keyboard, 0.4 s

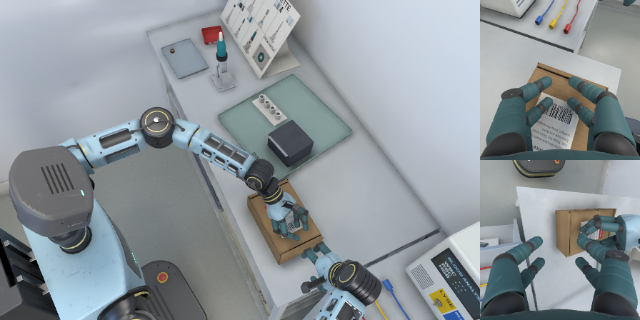R 197 997 275, -21 88 42, -38 -47 80, 49, tips 19 -33 131, 19 32 131, -19 33 131, -19 -33 131. L 164 1068 397, 51 74 -44, -67 3 -74, 23, tips 19 20 131, 19 -19 131, -19 -19 131, -19 20 131. Base. Camera 1174, 0 86 51, 100 0 0

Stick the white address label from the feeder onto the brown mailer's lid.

R> a1 L> a22 r31 w32 z27 thumb 0 9 0 index 0 -8 0 middle 0 -9 0 ring 0 8 0
